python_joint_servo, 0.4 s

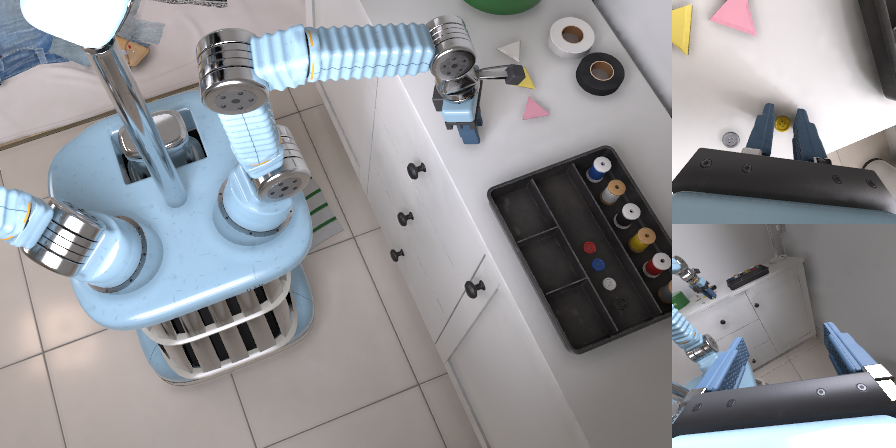R joints -34 -14 -58 97 46 91 90, 384 -314 126, 34 91 -23, 92 -37 -13, 94. L joints 93 -33 16 110 12 64 157, 191 536 16, 18 28 -94, 84 -55 0, 26. Torso joints 252. Camera 690 81 1084, -36 14 -92, 37 93 0
right.servo_j([-0.590, -0.253, -1.013, 1.692, 0.798, 1.580, 1.569])
right.gripper.move(0.094)
left.servo_j([1.624, -0.568, 0.284, 1.913, 0.208, 1.121, 2.741])
left.gripper.move(0.026)
torso.move(0.252)

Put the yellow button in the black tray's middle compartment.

left.servo_j([1.625, -0.568, 0.282, 1.901, 0.207, 1.133, 2.742])
left.gripper.move(0.000)
